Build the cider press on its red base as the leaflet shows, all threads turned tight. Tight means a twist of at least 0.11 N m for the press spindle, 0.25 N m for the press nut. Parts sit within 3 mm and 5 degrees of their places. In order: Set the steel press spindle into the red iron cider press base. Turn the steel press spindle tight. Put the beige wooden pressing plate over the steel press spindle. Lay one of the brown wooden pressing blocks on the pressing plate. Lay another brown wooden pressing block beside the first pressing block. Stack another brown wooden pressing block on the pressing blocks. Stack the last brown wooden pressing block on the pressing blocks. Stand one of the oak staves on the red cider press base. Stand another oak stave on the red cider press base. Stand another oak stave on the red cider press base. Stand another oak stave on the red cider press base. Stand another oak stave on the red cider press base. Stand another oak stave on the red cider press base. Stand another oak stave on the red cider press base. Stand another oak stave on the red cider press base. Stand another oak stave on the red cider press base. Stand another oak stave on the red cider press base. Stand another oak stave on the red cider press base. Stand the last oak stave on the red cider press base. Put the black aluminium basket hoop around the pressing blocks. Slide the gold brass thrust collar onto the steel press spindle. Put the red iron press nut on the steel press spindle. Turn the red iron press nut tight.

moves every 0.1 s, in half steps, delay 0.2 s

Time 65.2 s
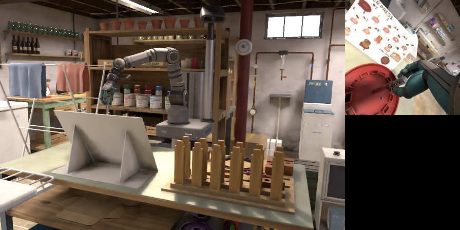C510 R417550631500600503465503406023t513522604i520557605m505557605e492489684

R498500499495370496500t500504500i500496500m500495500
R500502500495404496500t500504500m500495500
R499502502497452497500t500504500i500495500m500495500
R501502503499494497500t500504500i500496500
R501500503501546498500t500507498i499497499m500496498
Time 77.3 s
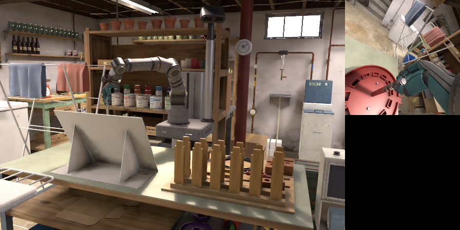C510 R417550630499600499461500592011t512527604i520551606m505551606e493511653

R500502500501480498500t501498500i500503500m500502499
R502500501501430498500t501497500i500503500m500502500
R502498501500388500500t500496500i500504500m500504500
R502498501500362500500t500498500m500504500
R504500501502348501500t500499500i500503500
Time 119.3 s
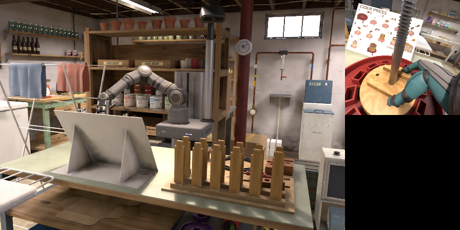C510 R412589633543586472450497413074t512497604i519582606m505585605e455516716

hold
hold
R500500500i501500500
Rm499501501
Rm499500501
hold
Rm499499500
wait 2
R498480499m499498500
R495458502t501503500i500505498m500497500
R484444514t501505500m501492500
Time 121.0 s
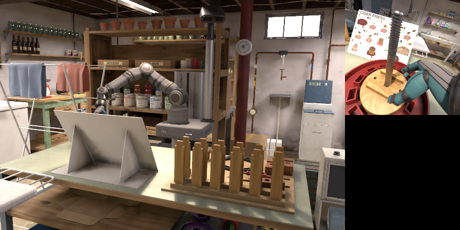C510 R410580640544586473451497413064t512504604i520586605m505574605e459511718

R634506540498462506500t500501500i500495500m500499500
R657510508500452506500i500491500
R667514473499442508500
R671516451499438508500
R670518436499432508500t500502500i500503499m500499500
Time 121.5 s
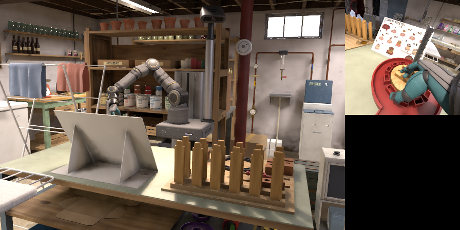C510 R437581647545588484476495403055t513507604i520575606m505573605e469504725

R667518426497430508500t501513499i500501500m500494499
R665520419497426509500t500499500m500501500
R662520416497424509500i500498499m500502500
R660520411498422512500
R657520408498422512500t500497500i500497499
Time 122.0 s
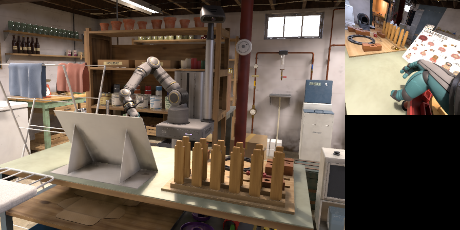C510 R469585633542590504524493403054t513508604i520575605m505572605e467503717

R656520403496424511500
R655518401497426509500
R653518396497428509500
R651518393497430509500
R648520390497434509500
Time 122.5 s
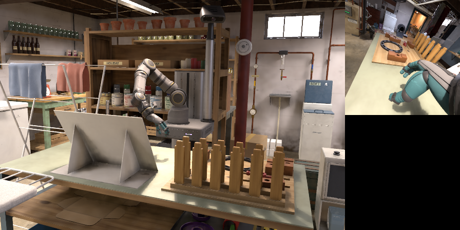C510 R498589615529593522568496427054t513506604i520573605m505573605e461507692

R646520389497440509500
R636518394497450508500
R625518401497460508500
R606516413498474506500
R588514428497484503500
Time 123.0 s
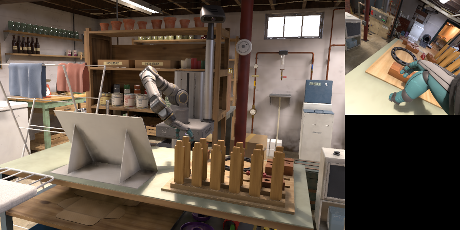C510 R522592596516595528589499455054t513506604i520573605m505573605e471518661

R567510445
R546506461
R526504475
R513500488
hold
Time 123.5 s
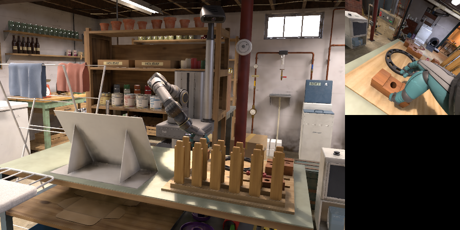C510 R535594585512595528592500461054t513506604i520573605m505573605e481525650

R500500500500500500500
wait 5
R497498501
hold
hold
R498514499
R499532497
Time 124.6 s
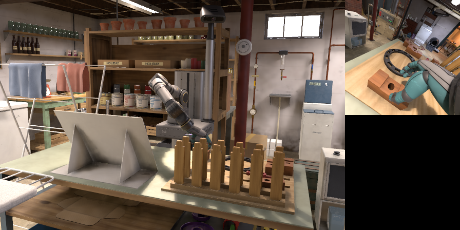C510 R535594585512595528592500461054t513506604i520573605m505573605e481526649

R499548497
R499552497500502500500t500503500i500496500m500497500
R498548499t500505500i500493500m500495500
R498540499m500495500
R499528502500500500500t500505500i500495500m500495500
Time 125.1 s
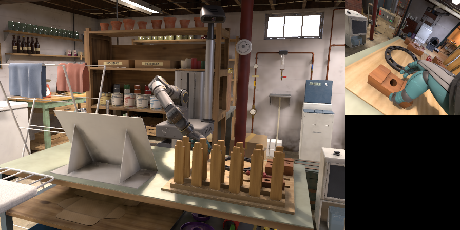C510 R535602584512595528592500461049t513508604i520570605m505570605e481530648

Rt500504500i500500501m500495500
Rt500504500m500495500
Rt500505500i500497500m500498500
Rt501515498i500492499m500493498
Rt502525494i499487498m500488497
Rt502526493i499487498m500487496
Rt502528492i499485497m499485496
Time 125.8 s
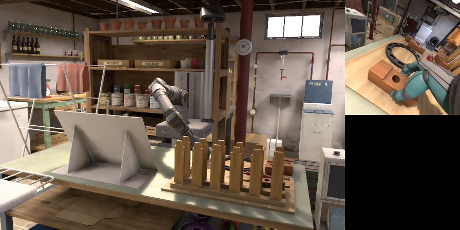C510 R535606584512595528592500461039t513514604i520566605m506566605e482532647

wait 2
R498478499
R497456501
R486434503
R471422511e480460527
R437420520500506500500
R407420532500514500500
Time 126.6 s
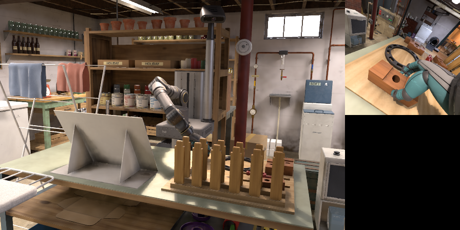C510 R534600584512595528592500461039t513514604i520566605m505566605e481527649

R379418541500526500500
R361416548501538498500
R354414549501550498500
R351412552503560499500
R351412552502566501500
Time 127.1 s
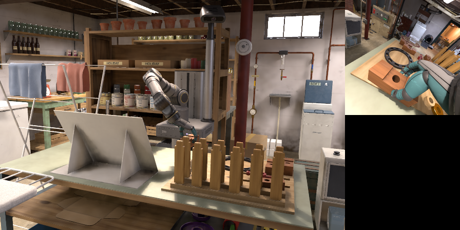C510 R512582591517595525584499445039t513514604i520566605m505566605e470514665

R351412554502572501500
R351412554502574501500
R351412552503578499500
R353412553503580499500
R353412553501580498500
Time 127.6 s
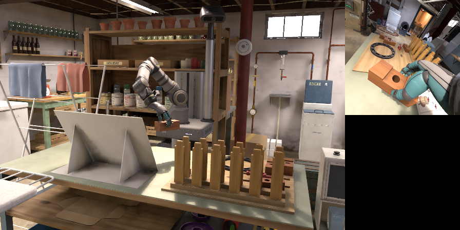C510 R484565601527595515549500413039t513514604i520566605m505566605e470499689

R353412553500580500500
R353412553500578500500e558464546
R354412551502576501500e550474533
R353414553502572501500
R353416553500568500500
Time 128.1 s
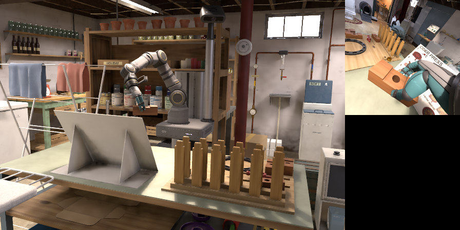C510 R459550610531595500503499400039t513514604i520566605m505566605e481491701

R353422553500562500500
R358436553500554500500
R365452551500544500500
R379470546500532500500
R398484540500520500500
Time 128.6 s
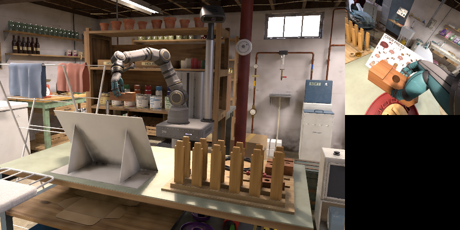C510 R431535619529595488462500408039t513514604i520566605m505566605e482490703

R421492529
R444498520
R466498511
R483500507
hold
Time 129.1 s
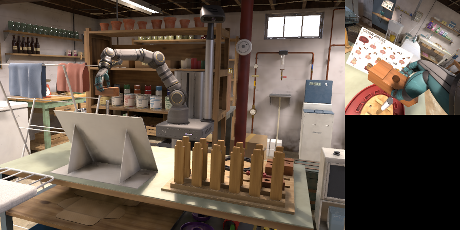C510 R413532626527595485451500413039t513514604i520566605m505566605e474495703

hold
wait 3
R501498498
R503500499
hold
R501500498
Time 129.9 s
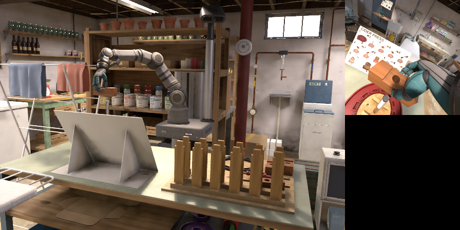C510 R412533626527595485451500413039t513514604i520566605m505566605e473495703

hold
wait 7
R503508514501500498500
R508518526499500496500
R510526536499498496500
R509530535499498496500
